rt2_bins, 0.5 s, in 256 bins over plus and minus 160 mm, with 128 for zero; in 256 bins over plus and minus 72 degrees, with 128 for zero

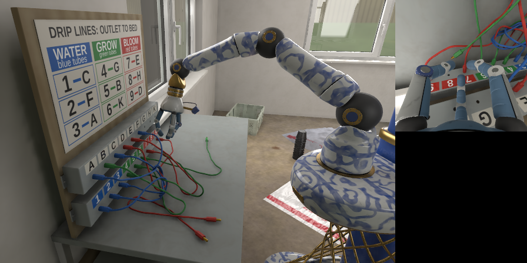R 584 -310 128, 25 19 -95, 76 57 31, 27, tips 0 -22 147, 19 11 146, -19 11 147. Base. Camera 632 582 529, -17 -90 -40, -98 18 0

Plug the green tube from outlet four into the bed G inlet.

0 133 121 97 143 138 107 206 128 128 128 128 128 128 128 128 128 128 128 128
